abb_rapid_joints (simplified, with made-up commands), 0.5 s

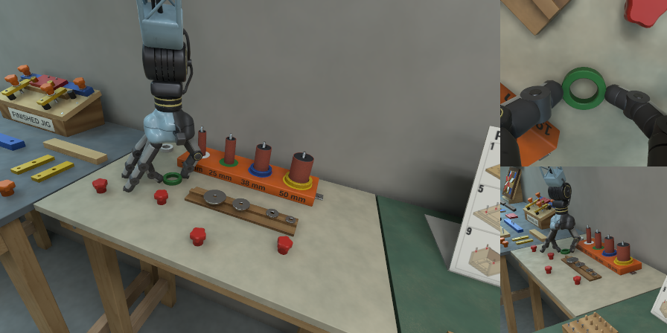R joints 34 42 22 120 -37 25 -105, 594 -153 23, 0 -1 -100, -53 84 -1, 43, tips 0 -34 175, 30 107 171, 0 33 177, -30 107 170. Torso joints 570. Camera 49 -370 384, 87 2 -49, 9 -99 12
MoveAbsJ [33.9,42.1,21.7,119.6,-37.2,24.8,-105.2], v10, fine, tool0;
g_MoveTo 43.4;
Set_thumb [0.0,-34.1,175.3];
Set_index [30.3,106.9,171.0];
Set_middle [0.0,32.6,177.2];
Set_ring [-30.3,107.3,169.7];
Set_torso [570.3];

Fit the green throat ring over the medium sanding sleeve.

MoveAbsJ [38.8,38.8,26.6,118.0,-34.3,30.8,-110.8], v100, fine, tool0;
g_MoveTo 28.9;
Set_thumb [0.0,-27.2,173.5];
Set_index [30.3,108.8,170.0];
Set_middle [0.0,22.9,175.0];
Set_ring [-30.3,99.2,174.8];
